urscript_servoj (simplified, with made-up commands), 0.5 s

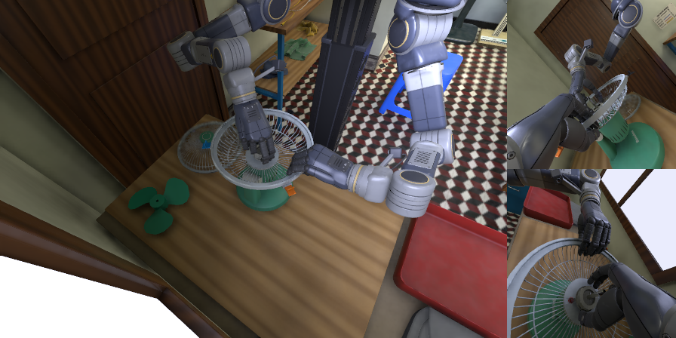R joints 30 76 -73 102 71 -74 13, 464 -1 202, -1 -1 -100, 57 82 -1, 52, tips 15 13 124, 24 81 125, 6 80 125, -10 40 65, -22 39 57. L joints 49 46 -50 83 110 -89 -71, 466 114 201, 5 -62 -78, 4 78 -62, 0, tips 15 -37 124, 21 -49 124, 5 -50 124, -13 -53 122, -28 -64 110. Torso joints 567. Base. Camera 788 240 686, -44 -38 -82, -56 82 -8
right: servoj([0.5162, 1.3303, -1.2738, 1.7725, 1.2404, -1.2839, 0.2256])
right: rq_move(117)
right: set_thumb([0.015, 0.013, 0.124])
right: set_index([0.024, 0.081, 0.125])
right: set_middle([0.006, 0.080, 0.125])
right: set_ring([-0.010, 0.040, 0.065])
right: set_little([-0.022, 0.039, 0.057])
left: servoj([0.8512, 0.7942, -0.8780, 1.4531, 1.9217, -1.5485, -1.2386])
left: rq_move(255)
left: set_thumb([0.015, -0.037, 0.124])
left: set_index([0.021, -0.049, 0.124])
left: set_middle([0.005, -0.050, 0.124])
left: set_ring([-0.013, -0.053, 0.122])
left: set_little([-0.028, -0.064, 0.110])
set_torso([0.567])
set_base([0.000, 0.000, 0.0000])

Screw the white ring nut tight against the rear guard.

right: servoj([0.3561, 1.3323, -1.1604, 1.3278, 1.7659, -1.5442, -0.9686])
right: set_index([0.024, 0.080, 0.125])
right: set_ring([-0.010, 0.040, 0.066])
right: set_little([-0.022, 0.039, 0.059])
left: servoj([0.8518, 0.7924, -0.8767, 1.4517, 1.9257, -1.5496, -1.2413])
left: set_thumb([0.015, -0.067, 0.109])
left: set_index([0.019, -0.031, 0.115])
left: set_middle([0.005, -0.049, 0.123])
left: set_ring([-0.012, -0.050, 0.120])
left: set_little([-0.028, -0.061, 0.109])
